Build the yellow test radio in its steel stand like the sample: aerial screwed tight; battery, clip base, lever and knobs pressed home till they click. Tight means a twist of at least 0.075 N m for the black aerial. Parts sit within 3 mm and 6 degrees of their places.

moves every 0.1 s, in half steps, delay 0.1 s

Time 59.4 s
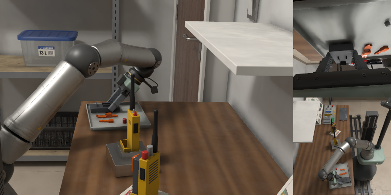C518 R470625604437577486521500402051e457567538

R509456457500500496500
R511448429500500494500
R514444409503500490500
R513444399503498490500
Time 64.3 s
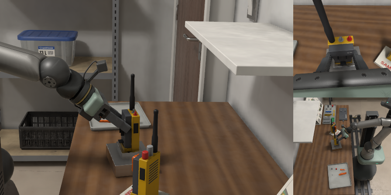C518 R490601502574564520526500403051e358548491

R500534500499500508500
R500540502497500510500
R500536502
R500534500497500510500
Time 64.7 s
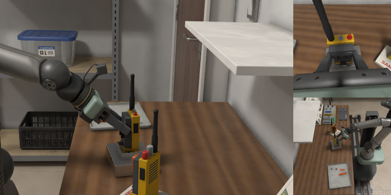C518 R490603502574564520526500403051e358548490

hold
R500524500
R500514500500500506500
R500504500500500504500
R500496500500500502500
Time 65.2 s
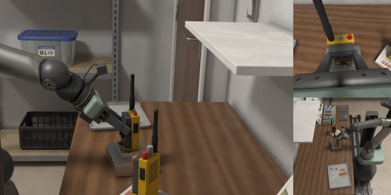C518 R490603502574564520526500403051e358548490

R500494500
hold
hold
hold
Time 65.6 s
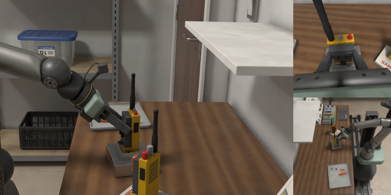C518 R490602502573565520526500403051e358548491

hold
R500502500
R500504500500500500512
R500504500
hold
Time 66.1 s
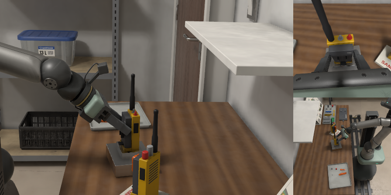C518 R491603502573565520526500403063e358548491

hold
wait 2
R488490497
R474480494
R466476498500500506500
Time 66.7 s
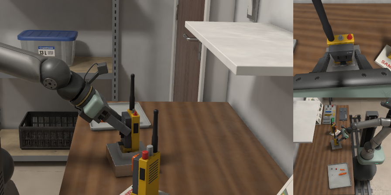C518 R490603502573565520526500403063e357548491

R462480505497500514500
R458492525492498528500e493502542
R455506545489498539500
R464520566487500549500
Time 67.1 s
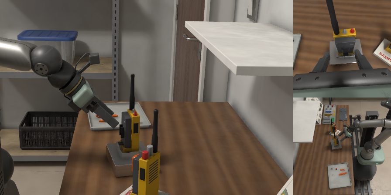C518 R481598503566573518527500404063e352551496

R471528580484498553470
R484534593486498553500
R491536600487498551500
R499538604487498549500
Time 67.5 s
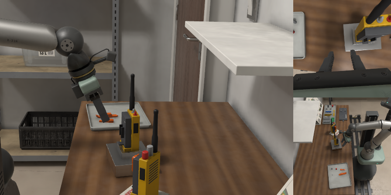C518 R474603520534594509527500404033e365545502

R503536606489498547500
R509534609489498545500
R511532609489498543500
R511528609489500543500
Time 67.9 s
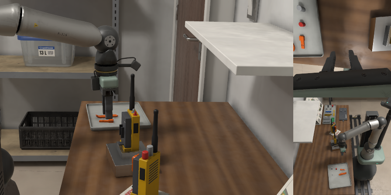C518 R474610540502600501528500404033e397538502

R511524609487500543500e687538525
R511522611487498543500
R509520609489500543500
R505518603489500543500
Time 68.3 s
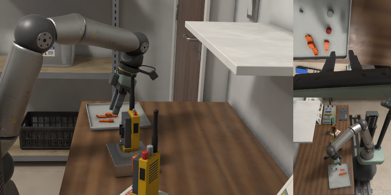C518 R477616567466593489529499404033e437546508

R502514588489500539500
R500510562494500528500
R498506536497500516500
R497502516497500508500
